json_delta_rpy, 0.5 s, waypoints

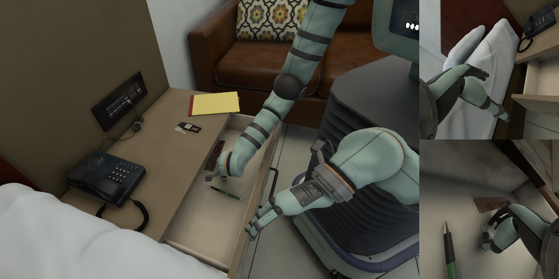R 461 -272 -3, 5 -1 -100, -21 -98 0, 10, tips 14 23 90, 15 54 91, 5 37 58. L 491 70 279, 34 0 -94, -94 0 -34, 81, tips 13 10 103, 18 -89 104, 3 -89 105. Camera 625 206 681, -19 -69 -69, -92 37 -11

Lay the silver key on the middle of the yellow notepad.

{"right": {"position": {"x": -10.1, "y": 4.2, "z": 25.6}, "rotation": {"roll": 0.0, "pitch": 0.1, "yaw": 0.0}, "grip": 0.00, "thumb": {"thumb_x": 1.0, "thumb_y": 6.2, "thumb_z": -1.8}, "index": {"index_x": 1.2, "index_y": -7.1, "index_z": -2.1}, "middle": {"middle_x": 0.0, "middle_y": 0.0, "middle_z": -4.2}}, "left": {"position": {"x": 0.3, "y": -0.5, "z": -0.2}}}
